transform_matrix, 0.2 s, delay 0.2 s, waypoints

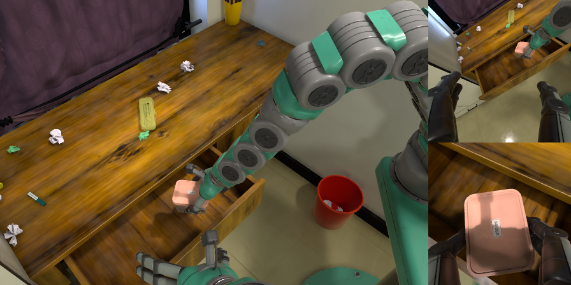R 674 -125 767, 51 -4 -86, -9 -100 0, 64, tips 0 -44 145, 12 37 146, -12 38 146. L 629 147 1014, 51 -53 -67, -86 -38 -35, 126, tips 0 75 145, 12 -74 147, -12 -74 147. Camera 542 359 1598, 9 -64 -76, -99 -14 0
right matrix: 0.856 -0.090 0.508 0.674 -0.079 -0.996 -0.044 -0.125 0.510 -0.002 -0.860 0.767; gripper: 0.064; thumb: 0.000 -0.044 0.145; index: 0.012 0.037 0.146; middle: -0.012 0.038 0.146
left matrix: 0.074 -0.857 0.511 0.629 -0.753 -0.383 -0.534 0.147 0.654 -0.345 -0.673 1.014; gripper: 0.126; thumb: 0.000 0.075 0.145; index: 0.012 -0.074 0.147; middle: -0.012 -0.074 0.147

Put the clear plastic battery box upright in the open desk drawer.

right matrix: 0.856 -0.090 0.509 0.675 -0.079 -0.996 -0.043 -0.126 0.510 -0.003 -0.860 0.751; gripper: 0.051; thumb: 0.000 -0.031 0.144; index: 0.012 0.025 0.145; middle: -0.012 0.026 0.145
left matrix: 0.074 -0.857 0.511 0.629 -0.753 -0.383 -0.535 0.147 0.654 -0.345 -0.673 1.014
